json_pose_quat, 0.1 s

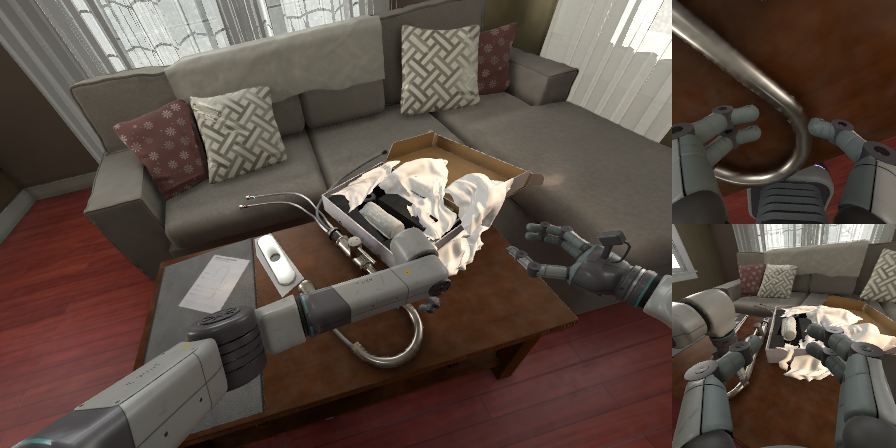R 752 -115 751, 52 84 -17, 85 -53 0, 50, tips 0 -34 145, 12 33 147, -12 32 146. L 696 88 504, 2 1 -100, 4 -100 0, 48, tips 0 33 130, 12 -32 131, -12 -31 131. Head 22 24. Camera 285 33 1224, 63 34 -69, 35 -93 -14
{"right": {"position": [0.752, -0.115, 0.751], "rotation": [0.313, -0.668, -0.373, -0.563], "gripper": 0.050, "thumb": [0.000, -0.034, 0.145], "index": [0.012, 0.033, 0.147], "middle": [-0.012, 0.032, 0.146]}, "left": {"position": [0.696, 0.088, 0.504], "rotation": [0.003, -1.000, -0.020, -0.008], "gripper": 0.048, "thumb": [0.000, 0.033, 0.130], "index": [0.012, -0.032, 0.131], "middle": [-0.012, -0.031, 0.131]}, "head": [0.383, 0.427]}

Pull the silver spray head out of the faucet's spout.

{"right": {"rotation": [0.312, -0.668, -0.373, -0.563], "thumb": [0.000, -0.035, 0.145], "index": [0.012, 0.033, 0.146], "middle": [-0.012, 0.033, 0.146]}, "left": {"position": [0.691, 0.095, 0.545], "rotation": [0.007, -0.998, -0.042, -0.043], "gripper": 0.046, "thumb": [0.000, 0.031, 0.129], "index": [0.012, -0.032, 0.130], "middle": [-0.012, -0.032, 0.131]}}
